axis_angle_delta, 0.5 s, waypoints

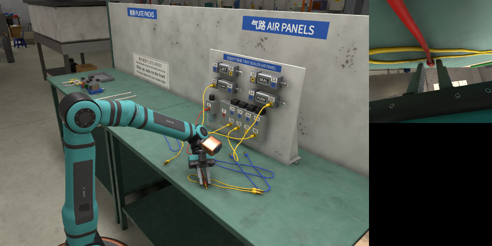R 576 0 869, -9 -79 -60, 99 -12 0, 24. Base. Camera 214 -944 1597, 25 88 -41, 96 -28 0

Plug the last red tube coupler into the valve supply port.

position: 0.0 0.0 -0.3; rotation: 0.73 -0.68 0.09 0.4; gripper: 0.0
base: 0.0 0.0 0.0
